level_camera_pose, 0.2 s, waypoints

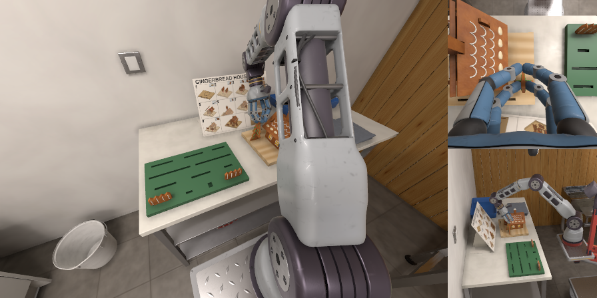R 173 383 597, 21 87 -44, -91 1 -42, 0, tips 19 -6 146, 18 7 146, -18 11 147, -18 -9 147. Base. Camera 531, 0 69 72, 100 0 0
R543596399521587456409501458000t500500500i500500500m500500500r500500500 B500500500

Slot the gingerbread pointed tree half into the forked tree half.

R543598399520587456409500458000t500502499i500496499m500493497r500507497
